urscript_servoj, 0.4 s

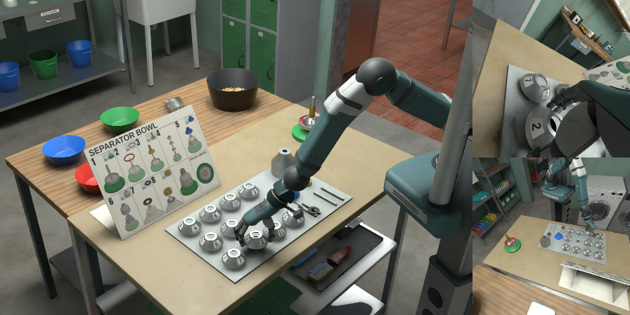R joints -73 49 105 -11 0, 222 565 42, 0 1 -100, 30 95 1, 69, tips 15 5 124, 24 88 125, 7 89 126. Torso joints 755. Base. Camera -883 1121 1158, 76 -34 -55, -41 -91 0
servoj([-1.2663, 0.8598, 1.8240, -0.1951, -0.0014])
rq_move(72)
set_thumb([0.015, 0.005, 0.124])
set_index([0.024, 0.088, 0.125])
set_middle([0.007, 0.089, 0.126])
set_torso([0.755])
set_base([0.000, 0.000, 0.0000])

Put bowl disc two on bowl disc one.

servoj([-1.2311, 0.7609, 1.8854, -0.1562, -0.0016])
rq_move(111)
set_thumb([0.015, 0.011, 0.125])
set_index([0.024, 0.084, 0.125])
set_middle([0.007, 0.087, 0.126])
set_base([0.000, 0.000, 0.0003])
